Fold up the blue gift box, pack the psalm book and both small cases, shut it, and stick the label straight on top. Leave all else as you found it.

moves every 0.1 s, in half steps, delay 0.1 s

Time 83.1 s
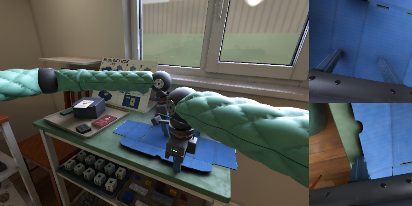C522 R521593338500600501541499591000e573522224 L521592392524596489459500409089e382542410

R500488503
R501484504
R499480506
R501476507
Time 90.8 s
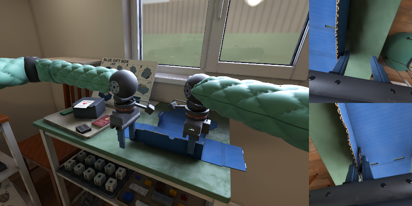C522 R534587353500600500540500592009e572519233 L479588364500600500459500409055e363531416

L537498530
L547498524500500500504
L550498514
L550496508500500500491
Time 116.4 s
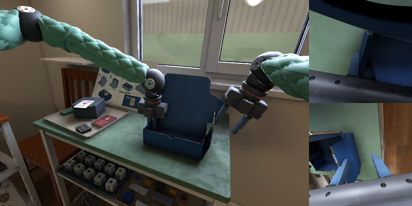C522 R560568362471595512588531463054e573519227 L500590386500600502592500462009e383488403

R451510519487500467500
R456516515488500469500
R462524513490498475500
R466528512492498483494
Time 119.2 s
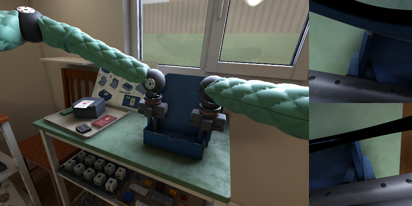C522 R549591367499600500592501462013e571519243 L500590386500600501592500461020e384489403

R497502497
R495492497 L496488498
R496464498e498486510 L498470501
R496432498 L501446504
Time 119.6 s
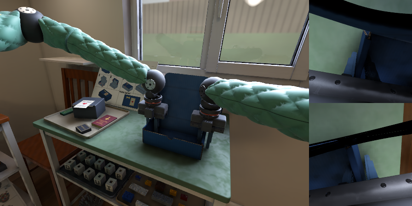C522 R549592366499600500592501461021e571520243 L500590386500600501592500461020e383489403

R496406501 L500420503
R496408498 L498412501e497476493
R497438500 L497440500e502486493
Le512506498
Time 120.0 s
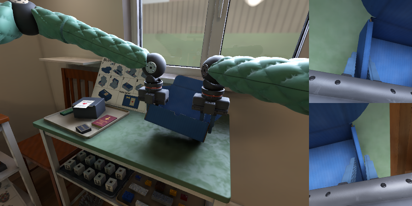C522 R548574367499600500592501461021e571513242 L501574387501600501592500462021e380482402

R498498501
hold
hold
R496494498499500498480 L496494498500500500490
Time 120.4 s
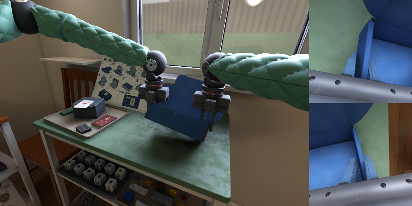C522 R549574367499600500592501461021e571512242 L501574387500600501592500462021e380481402

L497496500500500500490
L499498498500500500490
hold
L505492496498500494492
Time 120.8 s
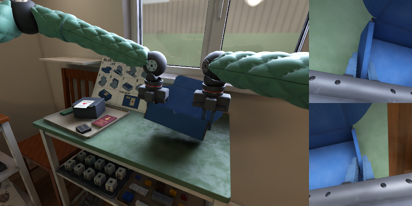C522 R549573367499600500592501461011e571512242 L500575387498600502592503461016e381481401

L503490497498500494492
R494508499500500497500 L503494497499500493493
R494520499 L503502497
R494528499 L505512496
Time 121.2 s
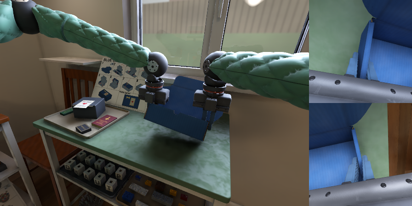C522 R549573367499600501592501461011e571512241 L500576387496600503592504461014e382481401

R494532499 L504516499
R494540499 L506520498e506528508
R497548500 L506520498
R501550502 L509516498
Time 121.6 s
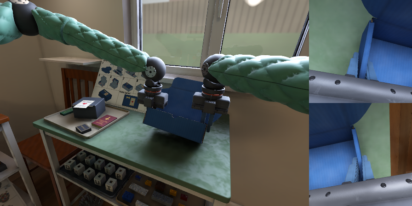C522 R548575366499600501592502461010e571514242 L499580387498600504592503461012e382483402

Re498510517
R497520500 L506486498496498495495
R496498498 L502466496
R493490498 L502462496
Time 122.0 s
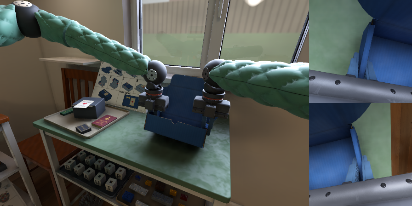C522 R549578367498600502592502461009e571514241 L501582387498600503592503461011e383484402

L502468496
hold
hold
hold
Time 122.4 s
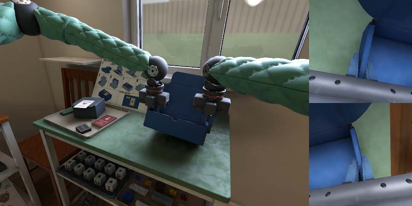C522 R549576367498600501592502461010e571513241 L500579387496600503592505461011e383482401

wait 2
R495510497505500493500 L503498497503500488500
R493514495512500490500 L503508497510500484500
R495516494517500489500 L503514495515500483500
R495516494517500489500 L503514495515500483500e506496495
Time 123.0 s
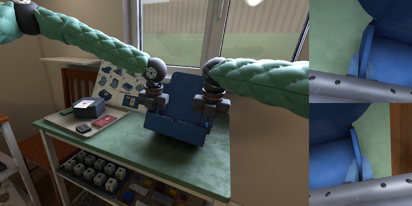C522 R549577366500600506592502461009e571514239 L500581387499600507592504461010e382482401

R495516494517498489500 L503514497516500485500
R495516494518498488500 L502514499516500485500
R495512497517498489500e504510479 L502516499516500487500
R495512497518498491500e502510483 L499516498516500487500
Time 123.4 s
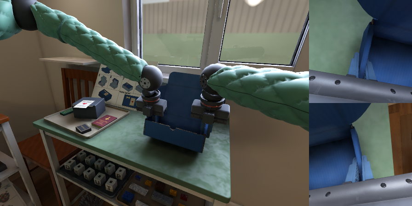C522 R548580365507598519592501461009e572517232 L500585387506598520592502461009e384478399

R495510497518500491500 L499516498517500489500
R495510494519500492500 L499518498515500490500
R496508495 L499516498511500494500
R496508498506498498500 L497514500
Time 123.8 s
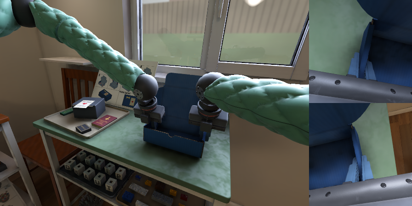C522 R548583365513594531592500461009e573518226 L500590387513594531592500461009e385476397

R497506500 L497510500
hold
R497504500 L497508500496498501500
hold
